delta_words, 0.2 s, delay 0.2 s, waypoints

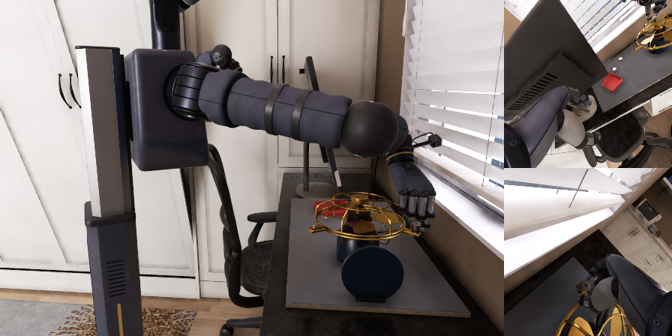R 363 309 750, 0 100 0, 13 0 -99, 18, tips 15 24 124, 15 70 125, 7 43 74, -10 40 66, -21 39 59. L -4 94 1289, -1 100 1, -100 -1 9, 56, tips 15 -11 124, 23 -83 125, 7 -82 125, -10 -40 66, -21 -39 60. Base. Camera 454, 0 23 97, 100 2 0

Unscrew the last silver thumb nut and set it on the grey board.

R down 1 near 1 tipaway 0 close 9t500507500i500494500m500500500r500500500l500500500 L right 0 close 1t500500500i500500500m500500500r500500501l501500500 B500500500
